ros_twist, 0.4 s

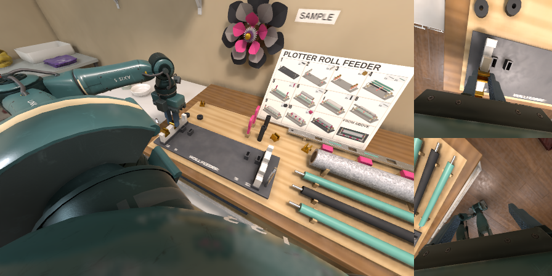R 329 -328 1042, 0 0 -100, -34 -94 0, 110. L 273 495 928, 1 1 -100, 34 -94 0, 24. Base. Head 50 45. Camera 81 62 1295, 45 54 -71, 77 -64 0

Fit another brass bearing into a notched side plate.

right_twist: {linear: {x: 0.000, y: 0.000, z: 0.000}, angular: {x: 0.00, y: 0.00, z: 0.00}}
right_gripper: {position: 0.110}
left_twist: {linear: {x: 0.000, y: 0.000, z: 0.000}, angular: {x: 0.01, y: 0.00, z: 0.00}}
left_gripper: {position: 0.040}
cmd_vel: {linear: {x: 0.000, y: 0.000}, angular: {z: 0.000}}
head: {pan: 0.00, tilt: 0.00}
